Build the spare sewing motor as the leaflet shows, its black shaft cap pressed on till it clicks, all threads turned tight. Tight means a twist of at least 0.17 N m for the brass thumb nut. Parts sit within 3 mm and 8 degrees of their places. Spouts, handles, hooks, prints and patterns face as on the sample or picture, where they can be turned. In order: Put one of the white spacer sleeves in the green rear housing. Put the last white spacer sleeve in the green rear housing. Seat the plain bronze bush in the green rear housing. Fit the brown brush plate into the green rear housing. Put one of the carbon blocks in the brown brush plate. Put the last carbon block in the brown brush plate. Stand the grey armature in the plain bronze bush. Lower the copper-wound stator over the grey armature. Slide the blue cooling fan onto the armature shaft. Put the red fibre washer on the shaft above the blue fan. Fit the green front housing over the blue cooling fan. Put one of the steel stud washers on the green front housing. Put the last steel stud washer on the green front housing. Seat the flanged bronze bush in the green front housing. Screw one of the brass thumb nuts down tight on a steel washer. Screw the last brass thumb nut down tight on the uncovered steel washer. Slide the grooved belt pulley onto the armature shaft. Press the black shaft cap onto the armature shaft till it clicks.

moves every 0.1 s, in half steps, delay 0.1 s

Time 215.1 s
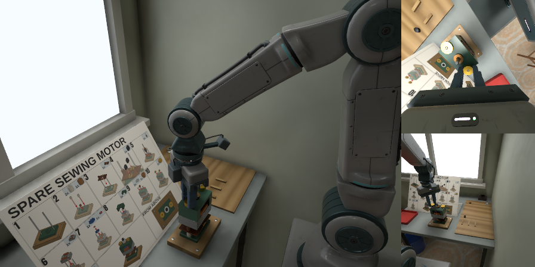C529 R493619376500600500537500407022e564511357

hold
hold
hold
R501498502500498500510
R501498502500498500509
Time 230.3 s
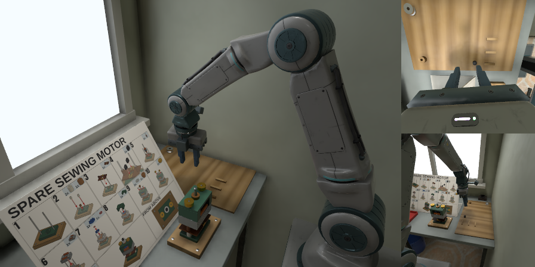C529 R491631437506599516595499468038e542522379

R474544601508478499500
R468536601508480499500
R461528602506480499500
R457520602507480501500
R454514601509480500500
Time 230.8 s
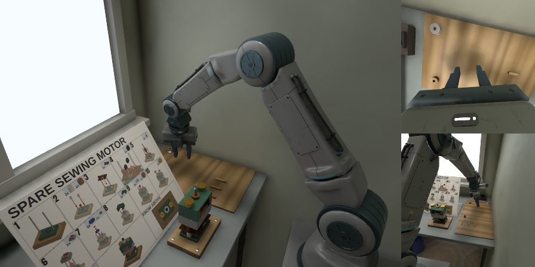C529 R483640463503597522599500486038e532535395

R452512599509480500500
R451512598507480501500
R454510594507482501500
R463508575504486500500
R473504553504490500500
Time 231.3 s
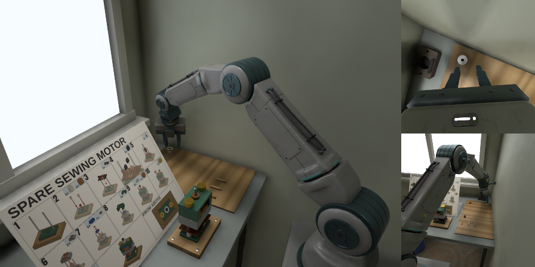C529 R472643487500596528600500502038e526552409

R486502528
hold
hold
hold
hold
R500510500
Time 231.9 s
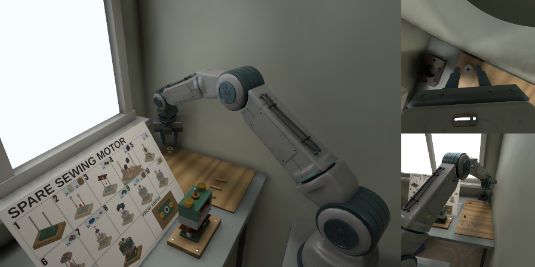C529 R470644490499596529600500504038e525555411

R500522500
R500528500
R500528500
R500524500
R500518500
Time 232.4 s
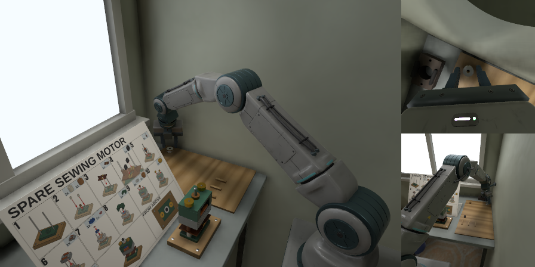C529 R470650490499596529600500504038e524558412

R502510499
hold
hold
hold
R500500500500500500462
